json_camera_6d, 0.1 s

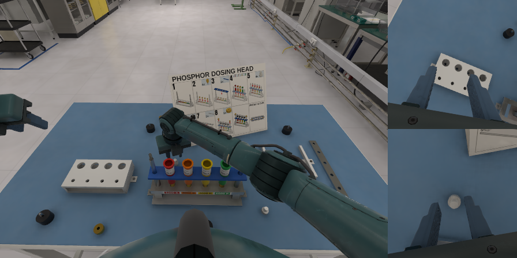R -74 99 693, -6 59 81, 95 -22 24, 34. L -399 -8 445, -8 26 96, 99 -12 11, 45. Base. Head 0 45. Camera 610, 0 -71 -70
{"right": {"position": [-0.074, 0.099, 0.693], "rotation": [-0.315, -0.778, 0.543, 0.947, -0.219, 0.236], "gripper": 0.034}, "left": {"position": [-0.399, -0.008, 0.445], "rotation": [-0.143, -0.959, 0.244, 0.987, -0.118, 0.113], "gripper": 0.045}, "base": [0.000, 0.000, 0.000], "head": [0.002, 0.778]}

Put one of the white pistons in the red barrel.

{"right": {"position": [-0.072, 0.111, 0.703], "rotation": [-0.315, -0.778, 0.544, 0.947, -0.218, 0.237], "gripper": 0.034}, "left": {"position": [-0.399, -0.008, 0.445], "rotation": [-0.143, -0.959, 0.244, 0.986, -0.118, 0.113], "gripper": 0.045}, "base": [0.000, 0.000, 0.000], "head": [0.002, 0.778]}
